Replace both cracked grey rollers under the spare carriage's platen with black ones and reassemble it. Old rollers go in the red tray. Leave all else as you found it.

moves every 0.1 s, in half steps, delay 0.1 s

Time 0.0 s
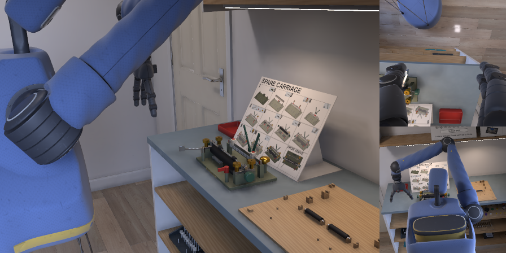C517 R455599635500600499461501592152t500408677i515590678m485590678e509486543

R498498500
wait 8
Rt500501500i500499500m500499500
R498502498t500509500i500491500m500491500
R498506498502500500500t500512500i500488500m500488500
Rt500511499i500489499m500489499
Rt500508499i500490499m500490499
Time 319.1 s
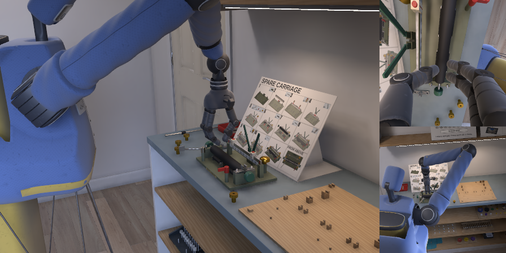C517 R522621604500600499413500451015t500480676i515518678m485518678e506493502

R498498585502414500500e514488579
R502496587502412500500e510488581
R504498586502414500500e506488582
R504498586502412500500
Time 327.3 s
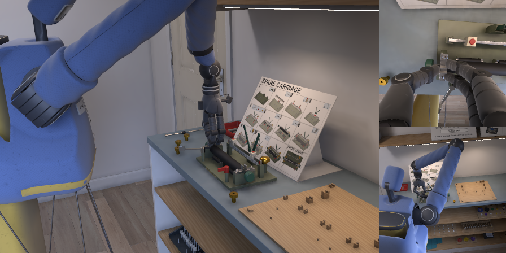C517 R516629620500600500537500407011t500482676i515515678m485515678e507486525

Ri500503500
Rm500501500
Ri500500501
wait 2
R494476503500504500500
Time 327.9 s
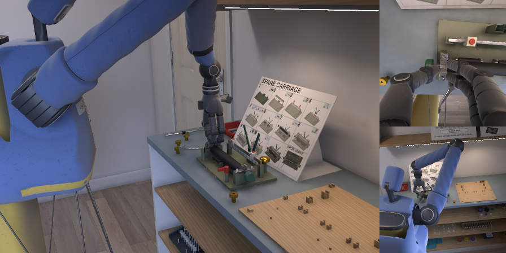C517 R516629619500600500537500407014t500481676i515517678m485518678e507486525

R493458507500506500500t500495500i500505500m500504500
R482456517500508500500t500493500i500508499m500507500
R470472531500510500500
R451486554500512500500i500504500
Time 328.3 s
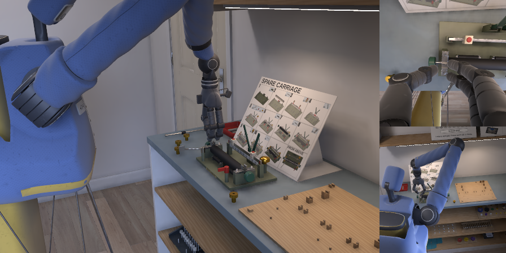C517 R514623621500600500533500405023t500476676i515522678m485522678e505482526

R437494570500514500500e505498564
R429498579500516500500e505498576
R425498582500516502500e504500580
R423498582500516502500
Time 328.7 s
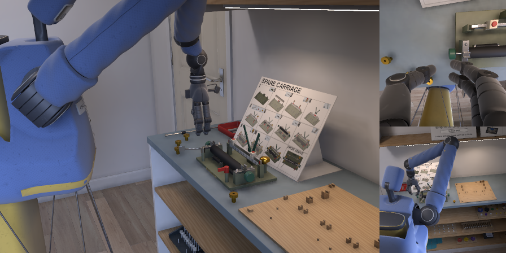C517 R501622636501600500522500403028t500474676i515525678m485525678e505481542

R425498580500516500500
R432506573500516500500
R442516563502516502500
R460532544502514502500e510528553
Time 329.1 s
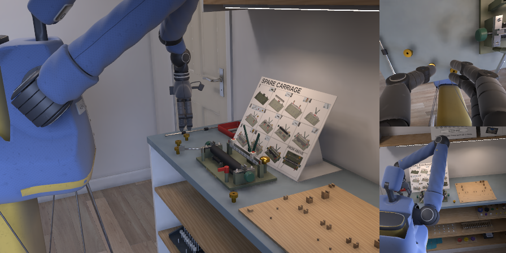C517 R488622650501600499512499401028t500474676i515525678m485525678e505482555

R474546528502512500500
R484550514500510500500
R493544507500508500500
R496526503
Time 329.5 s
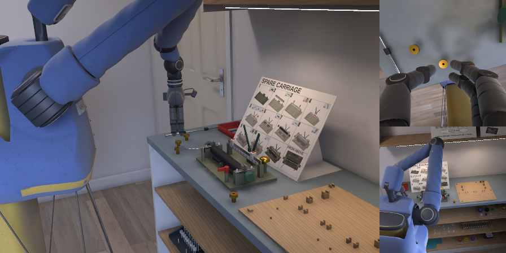C517 R482631657500600500503500400028t500474676i515525678m485525678e507488566

hold
R498498500
hold
R498500500
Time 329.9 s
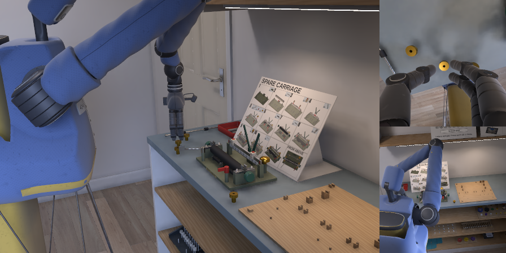C517 R482634657500600500501500400028t500474676i515525678m485525678e509491567

R498512500
R500524500
R500528500
R498524502
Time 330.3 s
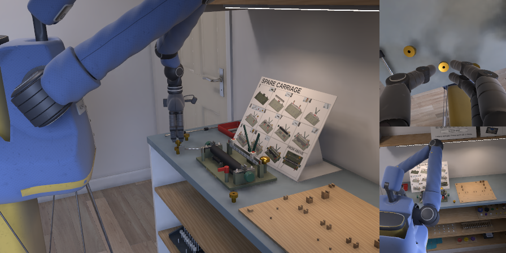C517 R482638656500600500501500400028t500474676i515525678m485525678e510494568

R496514503
hold
R498498500
Rt500504500i500496500m500496500
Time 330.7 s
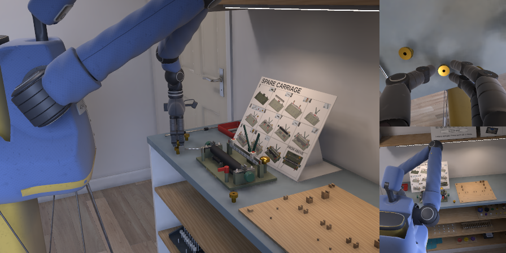C517 R482641656500600500501500400028t500474676i515525678m485525678e511495569

Ri500495500m500495500
Rt500504500i500495500
Rt500504500i500495500m500495500
Rt500501500i500499500m500499500
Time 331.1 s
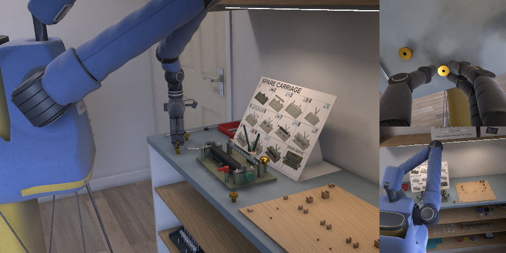C517 R482641656500600500501500400019t500478676i515520678m485520678e511495569

Rt500504499i500497499m500497499
hold
Rt500504499i500497499m500497499
Ri500497499
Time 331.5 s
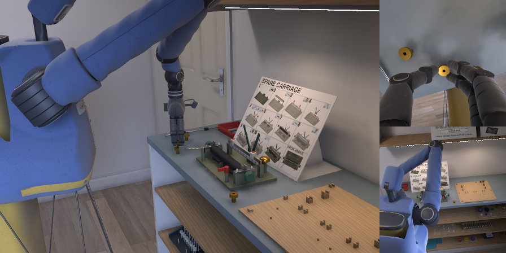C517 R482641656500600500501500400016t500480676i515518678m485519678e511495569

Rm500497499
hold
R498494502500498500500
R498474502500486500500e490480489
R498450500500468500500e479460481
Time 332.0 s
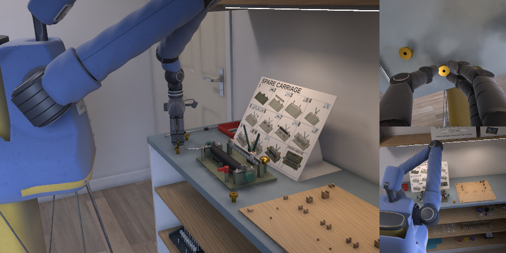C517 R482639656500600500505500400015t500480676i515518678m485519678e510493568

R503426492500448500500e470442464
R509418480500434500500e466436450
R523426462500426500500e468440436
R535446446500426500500e475454427
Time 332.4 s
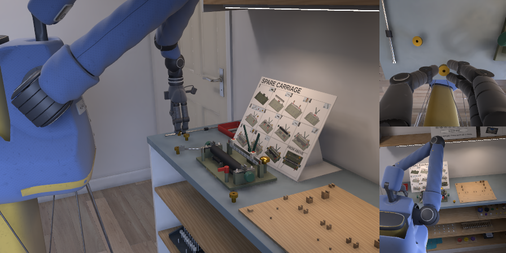C517 R485624652500600500547500412015t500480676i515518678m485519678e503480559

R546468429500426500500e484470417
R551486418500428500500e490482415
R554496411498430500500e492488414
R556498411498432498500e490490417
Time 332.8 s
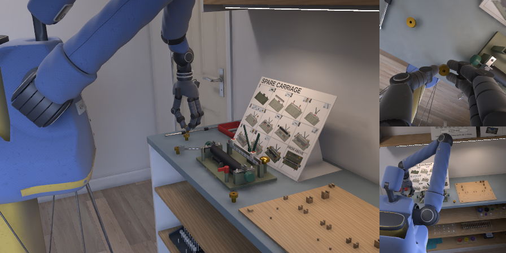C517 R494620638500600501581501442015t500480676i515518678m485519678e500476545

R554498415500432498500e488492421
R551498420500436498500e487494425
R542498429498446498500
R533498447498458498500
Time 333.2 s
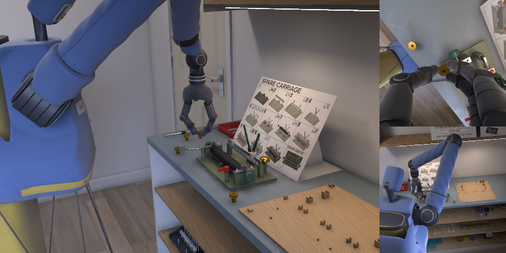C517 R506620618500600501599500489015t500480676i515518678m485519678e497473525

R520506469498468498500
R508514489498478498500
R500510498498490500500
R498502500
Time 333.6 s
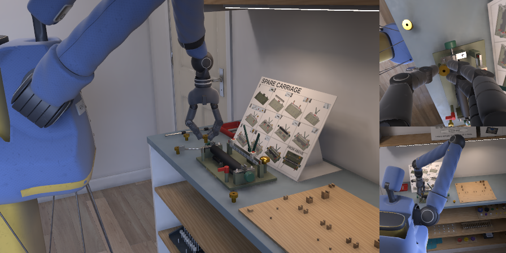C517 R509622614500600500600500506015t500480676i515518678m485519678e497474522

R498498500500500498500
hold
hold
R497498505500500500500
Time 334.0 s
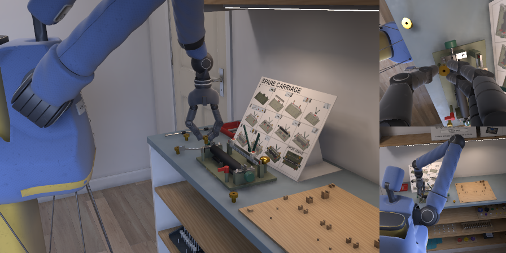C517 R509622614500600500600500506015t500480676i515518678m485519678e497474522

R497498507
R499500510
R500502512
R498502512
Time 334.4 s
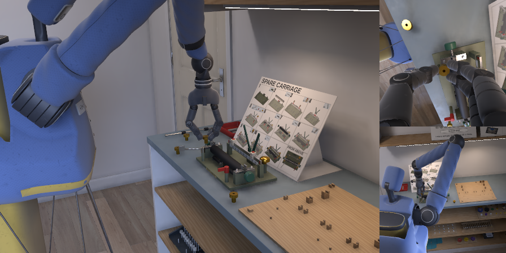C517 R510623615500600500600500506015t500480676i515518678m485519678e498475524

R497502510
R497502510
R497506507
R499508504
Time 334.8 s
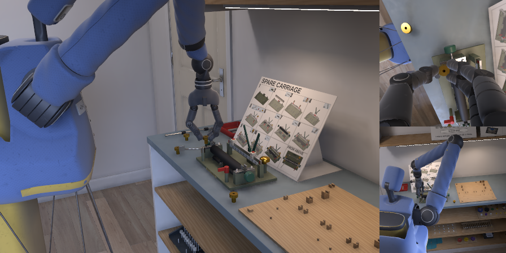C517 R509624617500600500600500506015t500480676i515518678m485519678e499475526

R498508502
R498508500
Re502502502
R498496502t500504499i500499500
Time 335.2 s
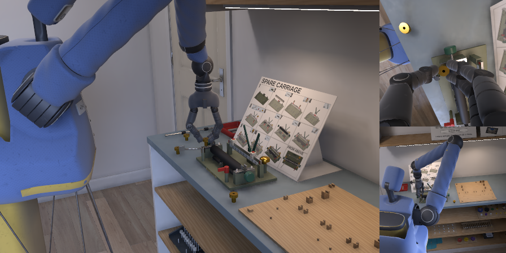C517 R509626617500600500600500506015t500480676i515517677m485518677e500476526

Rm500498500
hold
hold
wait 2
R498498502500540500500t500506498i500498500m500497499
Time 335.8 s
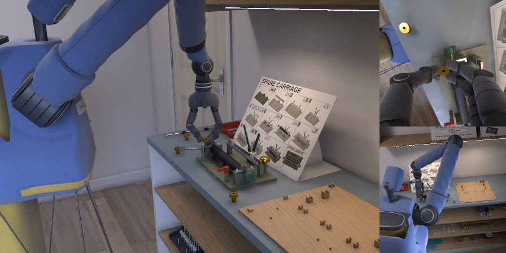C517 R509625617500600500600500506015t500480677i515517678m485518678e499476527

R498498502500578500500t500508497i500496499m500495498
R498498502500598502500
R498496502500598500500t500508497i500495498m500494498
R498498502500600500500e515520490
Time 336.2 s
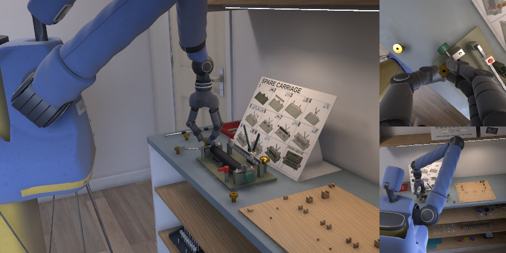C517 R510625617500600500585500447014t500481676i515517678m485518678e503480523

R499498504500600500500i500496499
R498496502500598500500
R500496502500600502500e512522488
R500498502500600502500
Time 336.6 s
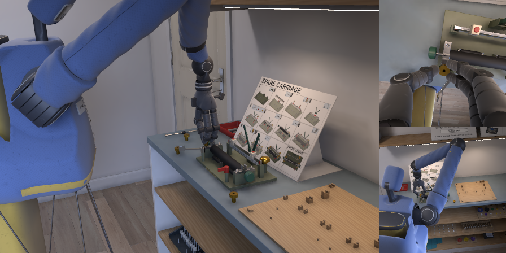C517 R510625618500600500538500407014t500481676i515517678m485518678e505483522

R500498502500602500500
R500496500498604500500e513522490
R500496500498604500500
R500498500500602500500e511520490
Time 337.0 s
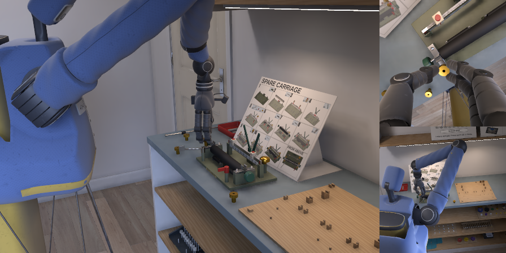C517 R510625617500600500456500410014t500481676i515517678m485518678e508488520

R500498500500602500500
R500496500500602500500e510520488
R500498500500600502500
R498498500500598500500e510520488
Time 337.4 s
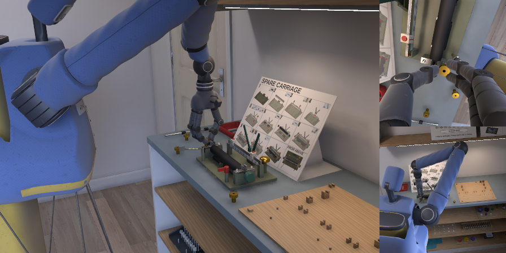C517 R511625617500600500411500454014t500481676i515517678m485518678e509491518

R498496500500598500500
R498496500500600500500e509518491
R498498498500598502500
R498496498500600500500e509518491
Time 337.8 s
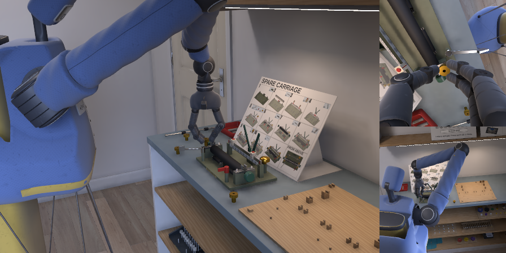C517 R511626617500600500405500532014t500482676i515517678m485518678e512496516

R498496500500600500500
R496498501500598500500e507516493
R496498501500600502500
R496496501500598500500e507518493
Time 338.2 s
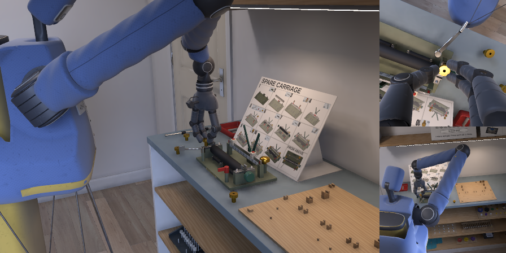C517 R510626616500600500449500586014t500482676i515517678m485519678e513499514

R496498501500600500500
R496496503500598500500e507516495
R498496502500600502500
R498498502498600502500e509518495
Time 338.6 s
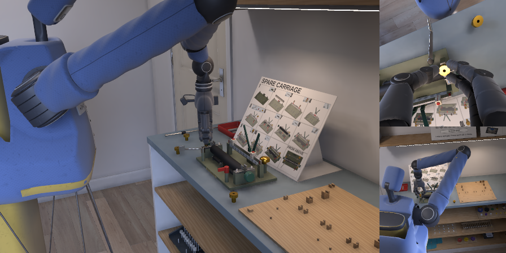C517 R510626616500600500518500598014t500482676i515517678m485518678e515503513

R498498502500600500500t500504499i500497499m500496499
R496496503500600500500t500501500i500499500m500499500e505514495
R498498502500596500500t500499500i500501500m500502500
R498498500500566500500t500498500i500503500m500503500
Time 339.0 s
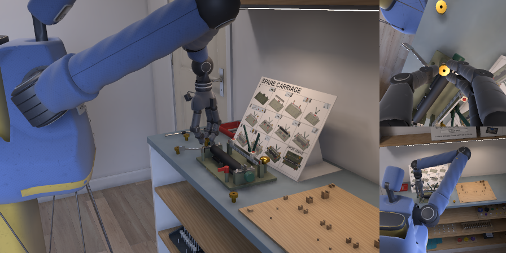C517 R509625617500600500578500563016t500480677i515518679m485519678e516506513

R498498500500530500500t500497500i500504500m500504500
Ri500504500
hold
R496498503500496500500i500502500
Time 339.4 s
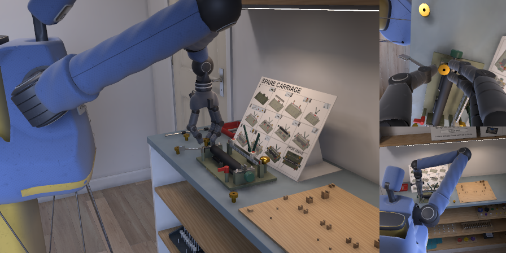C517 R509626616500600500585500552022t500477677i515522679m485522678e517507512

R498496502500468500500t500499500e496492501
R500494500500428500500
R500492500500406498500t500499500
R498494500500400498500t500499500e492486501
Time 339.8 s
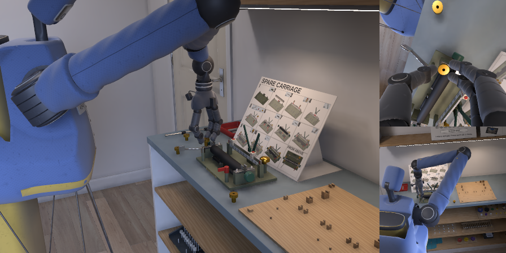C517 R510625616500600501556499583024t500476677i515523679m485523678e516504513

R498496500498398498500
R500496502498398500500e492484503
R500496502500400500500
R500496502500400500500e492486501
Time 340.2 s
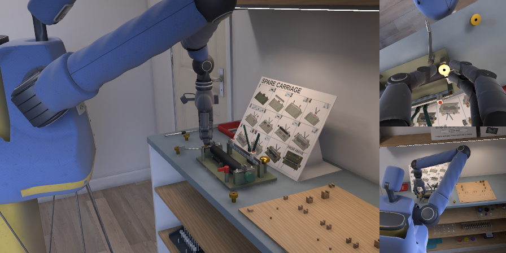C517 R510624616500600500487500599025t500476677i515523679m485523678e514500514

R500498502500400498500
R501498504500398498500e493484505
R499498504500398498500
R499496504500400500500e492486503
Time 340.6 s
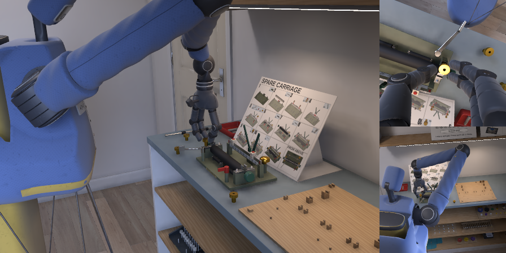C517 R511625616500600500430500571025t500476677i515523679m485523678e512498515

R499498504500400500500
R499498504500400500500e493484505
R498498502500400498500
R497496505500400498500e493484505
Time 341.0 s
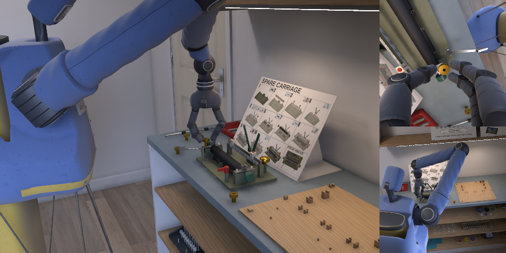C517 R511624617500600500400500498025t500476677i515523679m485523678e510493517

R497498505500400498500
R497498505500398500500e491484505
R497498505500398500500
R494496503500400498500e491484505
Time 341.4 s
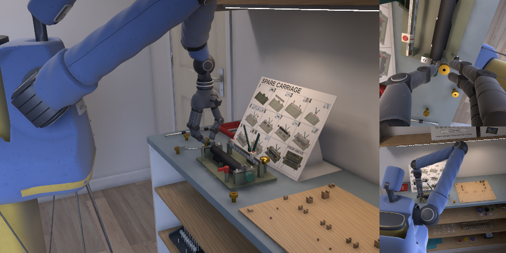C517 R511625618500600500427500432025t500476677i515523679m485523678e508489519

R494498503500400498500e492484503
R496496503500400500500
R496498503500400500500e490484503
R496498503500398500500
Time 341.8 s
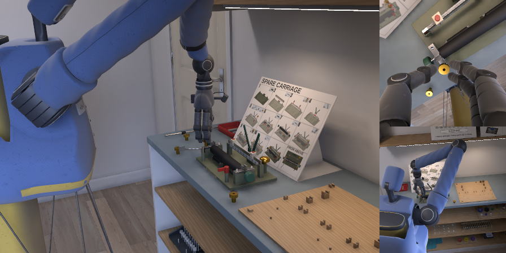C517 R510624618500600500490500400025t500476677i515523679m485523678e506486521

R494498501500398500500e489482506
R494496501500400500500
R494496501502400500500e488484504
R496498501502400500500
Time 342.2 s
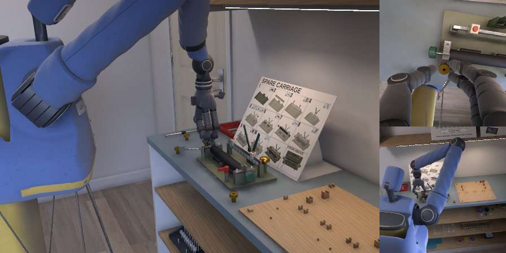C517 R509624618500600500559500419025t500476677i515523679m485523678e503482523

R498500498500398498500
R496502499500398498500t500504500i500495500m500496500e489486510
R496502501500400500500t500506500i500494500m500494500
R496502501500400500500e489486508
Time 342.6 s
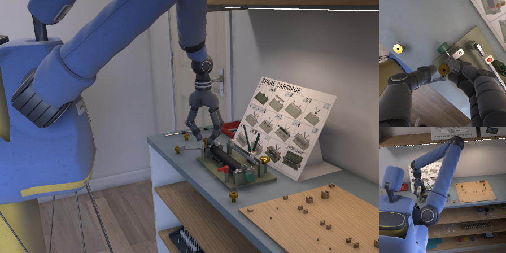C517 R509625617500600500598500479019t500479677i515520679m485520678e501478525

R498500500500424500500t500503499i500497499m500498499
R498498500500464500500t500505498i500496498m500497499
R498498500500490500500t500506497i500495498m500496498
Ri500496498
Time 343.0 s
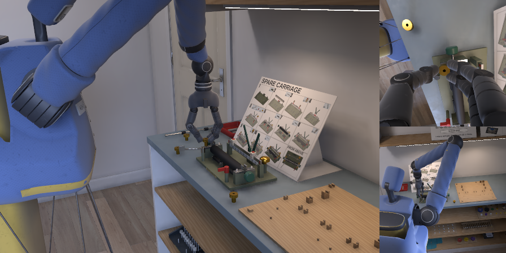C517 R509625617500600500599500514015t500481676i515518678m485518678e500476526

hold
R498498502500526500500t500507497i500494498m500495498
R499498504500564500500t500508497i500494498m500494498e511514492
R499496504500590500500t500509497
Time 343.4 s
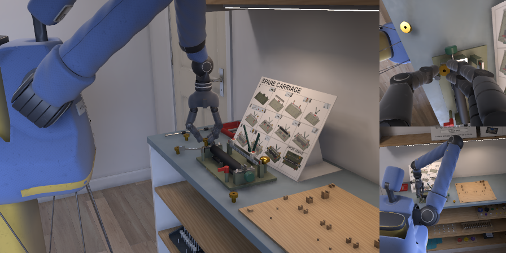C517 R509626617500600500600500494014t500481676i515517678m485518678e501478525

R499496504500598500500t500510496i500494497m500493497
R499498504500600500500e515520490
R498498502500600500500t500511496i500493497m500491497
R499496504500602500500i500493498m500492498
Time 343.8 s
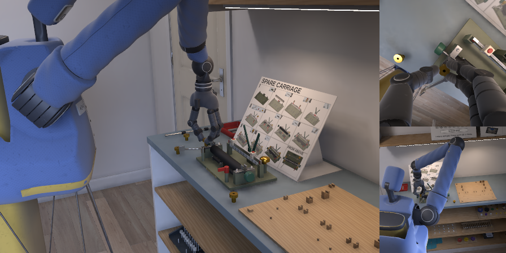C517 R509626617500600500577500436013t500481676i515517677m485518677e503481524

R500496502500602500500e515522490
R500496502500602500500
R500496502500604500500e513520490
R500498500500604502500
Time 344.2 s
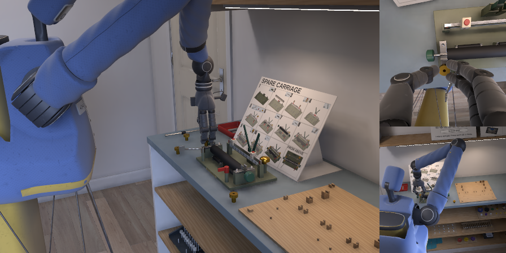C517 R510626618500600500505500400013t500482676i515517678m485518678e506486521

R500498500500604502500e513522490
R500498500498604500500
R498496500498602500500
R498496500500602500500e510522486
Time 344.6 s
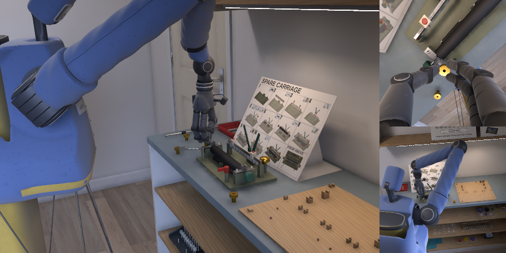C517 R511626618500600500436500423013t500482676i515516678m485518678e509490519

R498498500500602500500t500509496i500494498
R498496498500600500500e510520488
R498496500500598502500m500493497
R498498500500600502500t500510496m500492497e508518489
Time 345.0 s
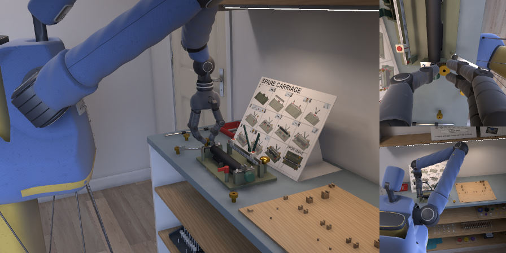C517 R511625617500600500403500476013t500481676i515517678m485518678e510493518

R498498498500600500500
R496496501498600500500i500493498
R496496501500598500500t500511496e511522490
R496496501500598500500i500494498
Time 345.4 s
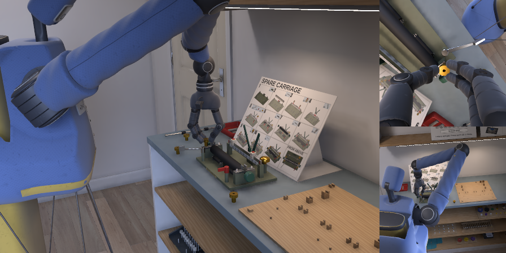C517 R511626616500600500415500553013t500482676i515516678m485518678e512497515

R496496501500600500500e507516493
R496498501500600502500
R496496501500600502500e507518491
R496498503500600500500
